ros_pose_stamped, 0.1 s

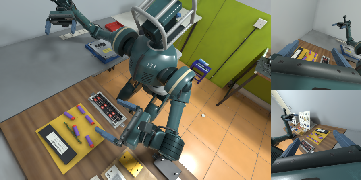R 364 -355 310, 59 78 -22, 77 -62 -13, 110. L 455 159 304, 28 -95 -16, -96 -29 2, 110. Base. Camera 584 316 715, -51 -35 -78, -71 69 16
right_pose: {position: {x: 0.3642, y: -0.3555, z: 0.3102}, orientation: {x: -0.722, y: -0.300, z: -0.537, w: 0.316}}
right_gripper: {position: 0.1100}
left_pose: {position: {x: 0.4552, y: 0.1589, z: 0.3042}, orientation: {x: 0.615, y: -0.450, z: 0.515, w: 0.391}}
left_gripper: {position: 0.1100}
base: {forward: 0.0000, left: 0.0000, turn_left: 0.000}

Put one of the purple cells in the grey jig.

right_pose: {position: {x: 0.3634, y: -0.3553, z: 0.3107}, orientation: {x: -0.722, y: -0.300, z: -0.538, w: 0.315}}
left_pose: {position: {x: 0.4544, y: 0.1592, z: 0.3047}, orientation: {x: 0.615, y: -0.450, z: 0.516, w: 0.391}}
base: {forward: 0.0132, left: -0.0133, turn_left: 0.007}
